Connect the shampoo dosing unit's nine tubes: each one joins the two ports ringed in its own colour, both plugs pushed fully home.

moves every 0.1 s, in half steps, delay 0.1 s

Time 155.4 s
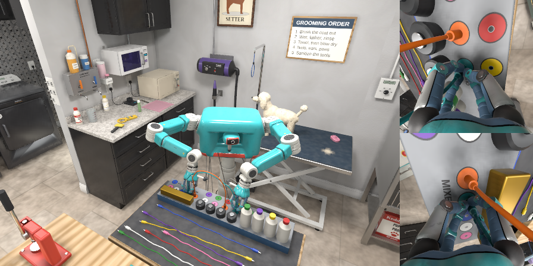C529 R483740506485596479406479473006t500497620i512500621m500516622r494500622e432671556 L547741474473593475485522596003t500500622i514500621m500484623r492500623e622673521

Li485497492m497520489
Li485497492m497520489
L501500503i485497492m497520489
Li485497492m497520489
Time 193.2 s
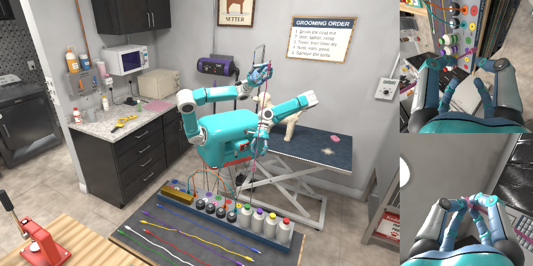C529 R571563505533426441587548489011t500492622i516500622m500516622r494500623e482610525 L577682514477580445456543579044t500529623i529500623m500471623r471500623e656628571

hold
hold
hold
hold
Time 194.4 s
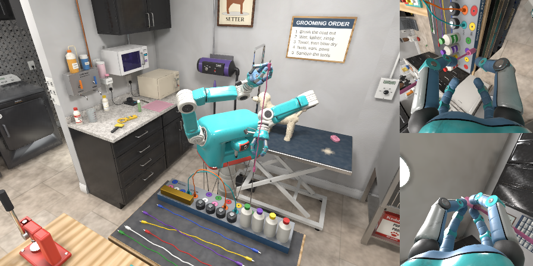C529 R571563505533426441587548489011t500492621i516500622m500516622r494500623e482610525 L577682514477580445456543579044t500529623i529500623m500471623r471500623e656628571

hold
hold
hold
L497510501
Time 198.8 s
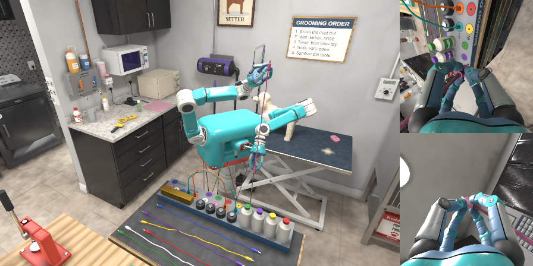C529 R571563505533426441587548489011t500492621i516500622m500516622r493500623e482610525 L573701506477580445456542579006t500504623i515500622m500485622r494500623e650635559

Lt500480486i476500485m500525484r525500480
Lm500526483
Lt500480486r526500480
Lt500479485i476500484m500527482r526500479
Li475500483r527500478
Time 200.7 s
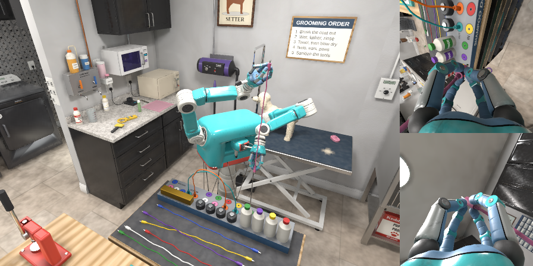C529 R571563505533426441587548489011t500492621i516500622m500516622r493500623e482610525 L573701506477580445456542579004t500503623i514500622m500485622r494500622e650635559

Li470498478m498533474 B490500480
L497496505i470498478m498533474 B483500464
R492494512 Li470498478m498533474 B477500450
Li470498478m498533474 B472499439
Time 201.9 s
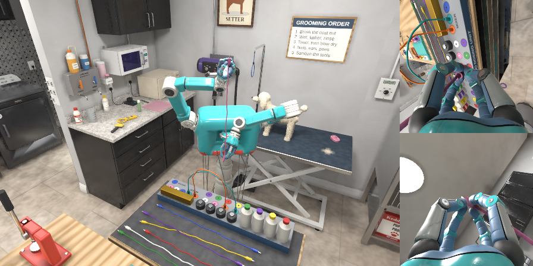C529 R530563536507426433575548455011t500492621i516500622m500516622r493500623e456610591 L533701536457580458492542590004t500503623i514500622m500485622r494500622e623636554

L501498498i471497479m497533474 B490489455
Li471497478m497533473
R502498494500498500500 L502500497i471497478m497533473
R507496500 L507498500500498500500i471497479m497533474
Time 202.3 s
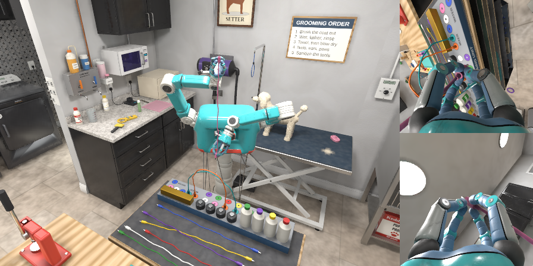C529 R521563540500426432571548448011t500492621i516500622m500516622r493500623e453610600 L524701540453580463500542591004t500503623i514500622m500485622r494500622e618636550

Li471497479m497533474
Li471497479m497533474
Li471497479m497533474
Li471497479m497533474
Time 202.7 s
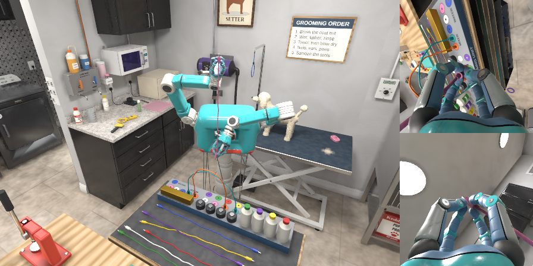C529 R522563540501426433571548449011t500492621i516500622m500516622r493500623e454610600 L525701540454580462500542591004t500503623i514500622m500485622r494500622e618636550

Li471496479m497533474
Li471496479m497533474
Li471496479m497533474 B500500500
Li471496479m497533473
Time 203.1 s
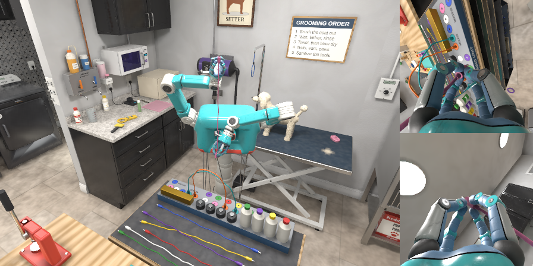C529 R522563540501426433571548449011t500492621i516500622m500516622r493500623e453610599 L525701540454580462500542591004t500503623i514500622m500485622r494500622e618636550

Li471496479m496533473
Li471496479m496533473
R499500509501500498500 L501496506i471496479m496533473
R489512502508496498500 L501500496i471496479m496533473
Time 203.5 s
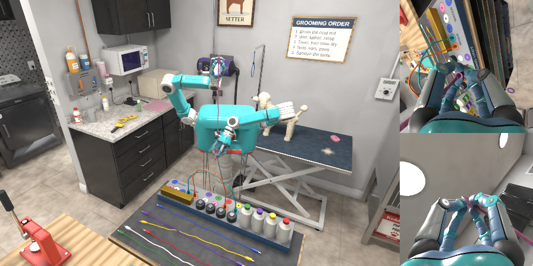C529 R522563540501426432571548449011t500492621i516500622m500516622r493500623e453610599 L525701540454580462500542591004t500503623i514500622m500485622r494500622e618636550

R478528497516492494500 L502506487501498498500i471496479m496534473
R465542499524490489500 L499506487i471496479m496534473
R456554502532490485500 L499504490501498498500i471496479m496534473
R451562501535492480500 L502504487501498498500i471495479m496534473
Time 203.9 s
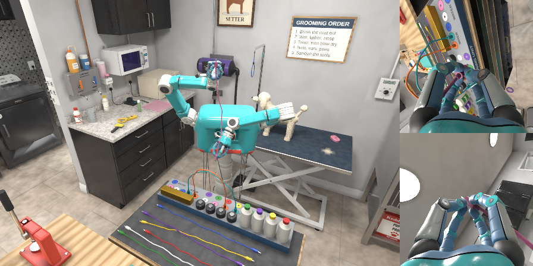C529 R516571539501437423577550460011t500492621i516500622m500516622r493500623e445613602 L525703538455581462499542591004t500503623i514500622m500485622r494500622e618637549

R448566499538494475500e459516519 L502508482501498498500i471495479m496534473
R447568496537498469500e466514519 L501512477503496499500i471495479m496534473
R449568498534502467500e472514510 L500512474504496498500i471495479m496534473
R450568496530504465500e476514503 L502512475502496497500i471495479m496534473
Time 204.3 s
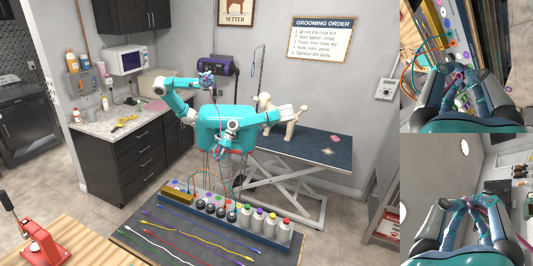C529 R504587539493461408588541476011t500492621i516500622m500516622r493500623e437617605 L525705533457582463497540592004t500503623i514500622m500485622r494500622e617639548

R450568496528508461500e480514501 L500512474502496497500i471495480m496534473
R450566496522510459500e484512499 L502514472502496497500i471495480m496534473
R453564495518512459500 L504514469502496497500i471495480m496534473
R454564496516514458500 L502514468502496497500i471495480m496534473
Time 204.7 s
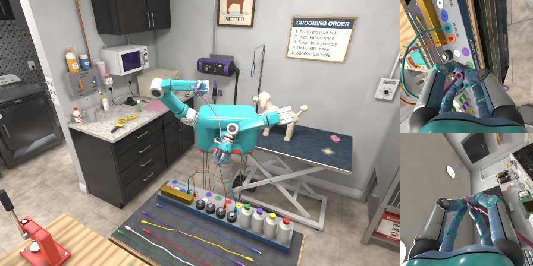C529 R493603537480483404596517477011t500492621i516500622m500516622r493500623e433620605 L526709527460584463496538592004t500503623i514500622m500485622r494500622e616642546

R454566496512516456500 L501516469504496498500i471495480m496534473
R456564495510516456500 L501516469504496498500i471495480m496534473
R457562496507516457500 L502516468502496497500i471495480m496534473
R459562497504518454500 L502516468502494497500i471495480m496534473
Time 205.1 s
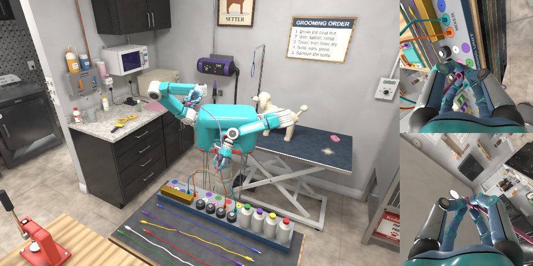C529 R483619536466500406593488466011t500492621i516500622m500516622r493500623e430624602 L526713519463586464494536593004t500503623i514500622m500485622r494500622e615646544

R459560497501518455500e487516494 L501514469502494497500i471495480m495534473
R460560495500518457500e485518497 L502514468502496497500i472495480m495534473
R460560495498518456500 L502516468504496498500i472495480m495534472
R463560495498518456500 L501516469504496498500i472495480m495534472
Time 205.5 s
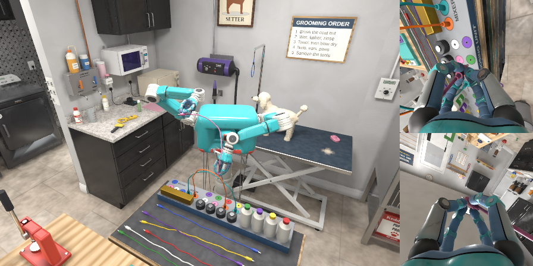C529 R473634535456514412578458454011t500492621i516500622m500516622r493500623e426628601 L526717512466587465491534594004t500503623i514500622m500485622r494500622e613651542

R463560495496518455500 L499516468502496497500i472495480m495534472
R464558496495518456500 L498514470502496497500i472495480m495534472
R468556498495518456500 L499514473501496498500i472495480m495534472
R468556498494518455500 L500514471501496498500i472495480m495534472
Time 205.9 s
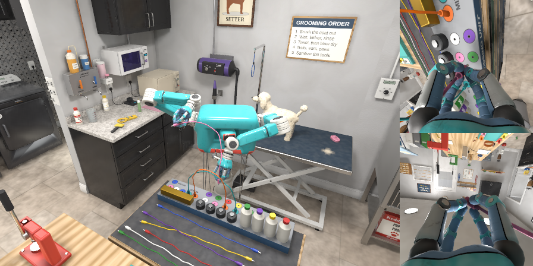C529 R465648534451528417553434446011t500492621i516500622m500516622r493500623e422634599 L526721505469589466489532594004t500503623i514500622m500485622r494500622e610655540

R472556496493518457500 L500514471502496497500i472494480m495534472
R472556496493518457500e480522508 L495514475i472494480m495534472
R473556494494518458500 L493514478501498498500i472494480m495534472
R476556496495520456500 L493512481501498498500i472494480m495534472
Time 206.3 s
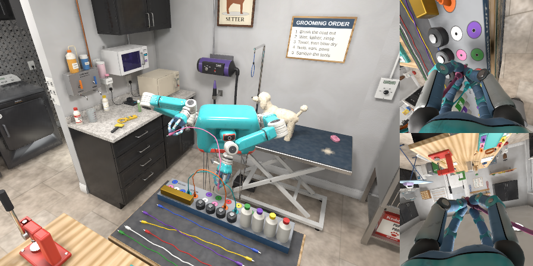C529 R458661532451539422520419446011t500492621i516500622m500516622r493500623e417640601 L526725498472590467487531594003t500502622i514500622m500485622r494500622e606659539

R479556496495520456500 L493512481i472494480m495534472
R482556495493518457500 L490512482500498500500i472494481m495534472
R486558496493518457500 L492510483i472494481m495534472
R492558495495520456500 L492508487501498498500i472494481m495534472
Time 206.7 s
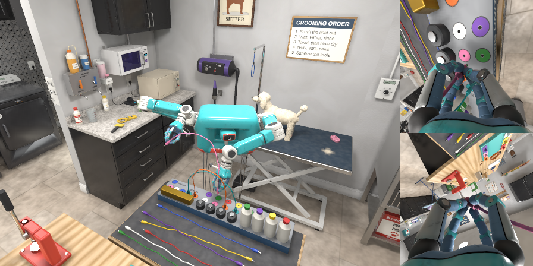C529 R454675531455552427485415449011t500492621i516500622m500516622r493500623e413646602 L524729494473590467486530594003t500502622i514500622m500485622r494500622e603663539

R497562493497520457500 L491506489i472494481m495534472
R503566492497520457500 L491506489i472494481m495534472
R508576491497520457500e494520491 L493506488i472494481m495534472
R511590491497520457500e494524487 L494506491i472494481m495534472
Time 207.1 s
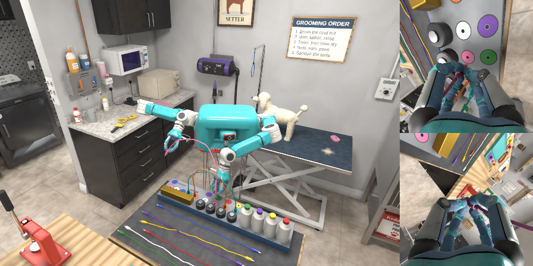C529 R454690529463563432450425457011t500492621i516500622m500516622r493500623e411651601 L522731491474591467485530594003t500502622i514500622m500485622r494500622e599666539

R509598489499520458500 L494504494i472494481m495534472
R504598491500518464500 L494502494i472494481m495534472
R499594490500514471500 L496502495i472494481m495534472
R501582491500510478500 L497502498i473494481m495534472
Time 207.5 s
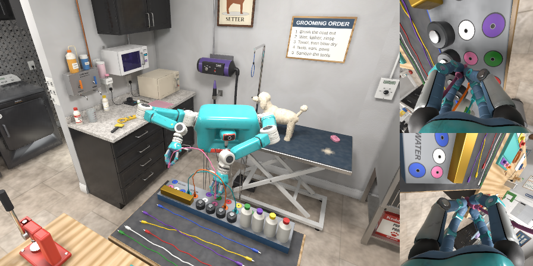C529 R455712526473572436426442467011t500492621i516500622m500516622r493500623e409659597 L521732489474591467485530594003t500502622i514500622m500485622r494500622e597668539

R500570493502508482500 L497500498i473494481m495534472
R497556493502506487500e499520490 Li473494481m495534471
R498544496499504490500 L499498502i473494481m495534471
R499530497499502494500 Li473494481m495534471
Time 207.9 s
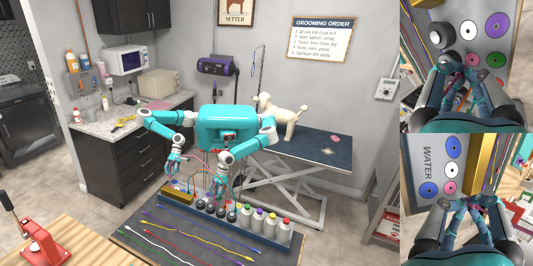C529 R455728524478575438417452471011t500492621i516500622m500516622r493500623e409665595 L520733488474591467485530594003t500502622i515500622m500485622r494500622e597669539

R498520499499502497500 Li473494481m495534471
Li473494481m495534471
R501500503 Li473494481m495534471
Li473493481m495534471
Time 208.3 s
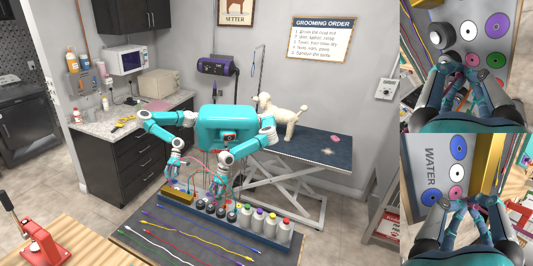C529 R455732524479576438416454472011t500492621i516500622m500516622r493500623e409667594 L520733488474591467485530594003t500502622i515500622m500485622r494500622e597669539

Li473493481m495534471
Li473493481m495534471
Rt500501499 Li473493482m495534472
Li473493482m494534472
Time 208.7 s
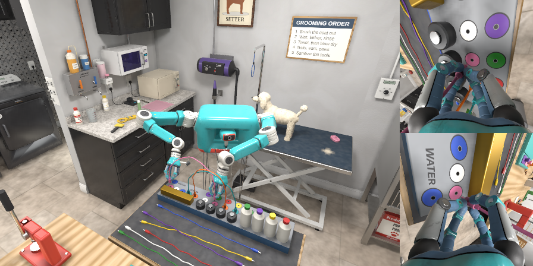C529 R455732524479576438416454472011t500492621i516500622m500516622r493500623e409667594 L520733488474591467485530594003t500502622i515500622m500485622r494500622e597669539

Li473493482m494534472
Li473493482m494534471
Li473493482m494534471
Li473493482m494534471
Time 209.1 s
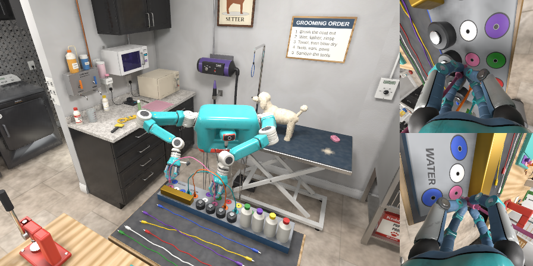C529 R455732524479576438416454472011t500492621i516500622m500516622r494500623e409667594 L520733488474591467485530594003t500502622i515500622m500485622r494500622e597669539

Li473493482m494534471
Li473493482m494534471
Li473493482m494534471
Li473493482m494534471
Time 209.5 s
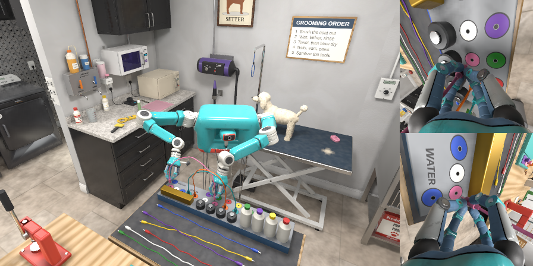C529 R455732524479576438416454472011t500492621i516500622m500516622r494500623e409667594 L520733488474591467485530594003t500502622i515500622m500485622r494500622e597669539

Li474493482m494534471
Li474493482m494534471
Li474493482m494534471
Li474493482m494534471
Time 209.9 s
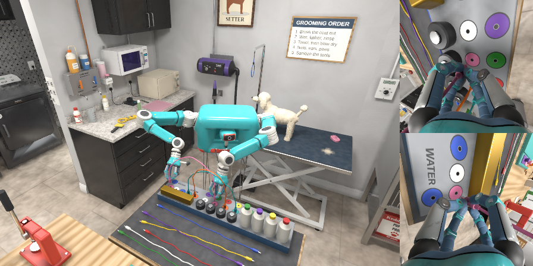C529 R455732524479576438416454472011t500492621i516500622m500516622r494500623e409667594 L520733488474591467485530594003t500502622i515500622m500486622r494500622e597669539

Li474493482m494534471
Li474493482m494534471
Li474493482m494534471
Li474493482m494534471
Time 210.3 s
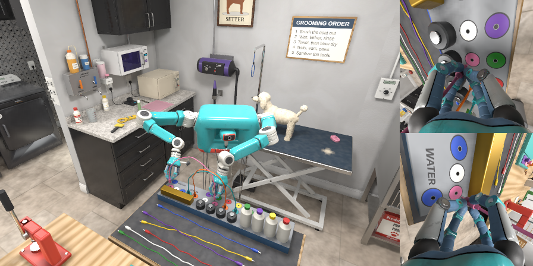C529 R455732524479576438416454472011t500492621i516500622m500516622r494500623e409667594 L520733488474591467485530594003t500502622i515500622m500486622r494500622e597669539

Li474493482m494534471
Li474493482m494534471
Li474493483m494534471
Li474492483m494534471
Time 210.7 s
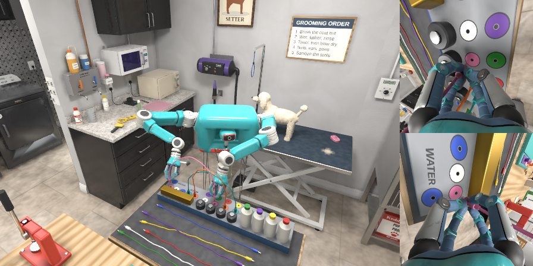C529 R455732524479576438416454472011t500492621i516500622m500516622r494500623e409667594 L520733488474591467485530594003t500502622i515500622m500486622r494500622e597669539

Li474492483m494534471
Li474492483m494534471
Li474492483m494534471
Li474492483m494534471
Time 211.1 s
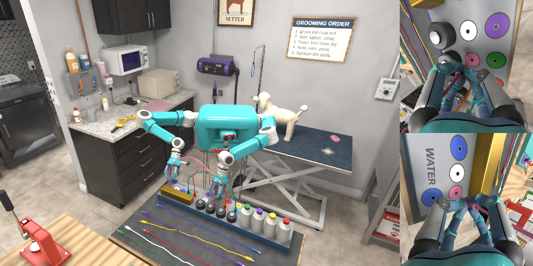C529 R455732524479576438416454472011t500492621i516500622m500516622r494500623e409667594 L520733488474591467485530594003t500502622i515500622m500486622r494500622e597669539

Li474492483m494534471
Li474492483m494534471
Li474492483m494534471
Li474492483m494534471
